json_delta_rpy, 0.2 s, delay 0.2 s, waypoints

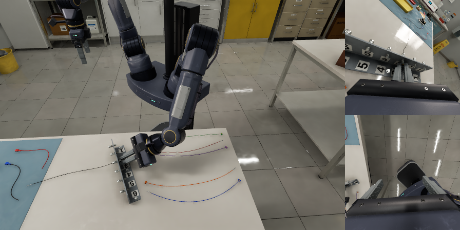R 388 -133 255, 0 1 -100, -61 -79 0, 110. L 560 293 33, 60 -60 -54, -38 -80 47, 6. Camera 767 721 634, -57 -50 -66, -66 75 0

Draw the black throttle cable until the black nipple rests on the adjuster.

{"right": {"position": {"x": 0.2, "y": -0.6, "z": -0.1}}, "left": {"position": {"x": 0.2, "y": -0.4, "z": 0.0}, "rotation": {"roll": -0.1, "pitch": 0.1, "yaw": 0.0}, "grip": 0.03}}
